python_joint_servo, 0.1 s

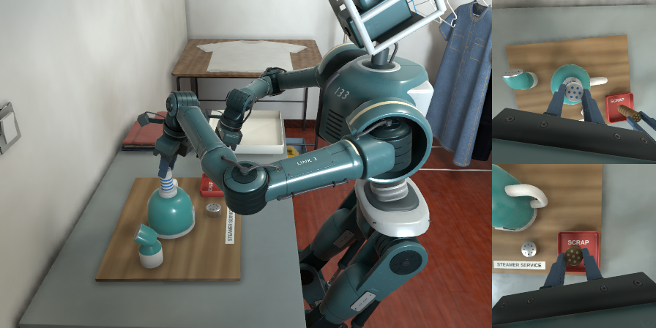R joints 62 43 -71 120 -124 88 57, 443 -132 116, 33 9 -94, 24 -97 0, 30. L joints 80 22 -72 86 -112 89 42, 560 55 201, 30 -12 -95, -31 -95 2, 30. Torso joints 400. Base. Camera 324 1004 794, 2 -86 -52, -100 -3 0
right.servo_j([1.085, 0.751, -1.234, 2.094, -2.170, 1.544, 0.993])
right.gripper.move(0.030)
left.servo_j([1.404, 0.385, -1.261, 1.506, -1.954, 1.550, 0.741])
left.gripper.move(0.030)
torso.move(0.400)
base.move(0.000, 0.000, 0.000)

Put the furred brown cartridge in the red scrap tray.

right.servo_j([1.064, 0.750, -1.248, 2.084, -2.197, 1.522, 0.992])
right.gripper.move(0.000)
left.servo_j([1.385, 0.388, -1.274, 1.509, -1.972, 1.532, 0.744])
left.gripper.move(0.000)
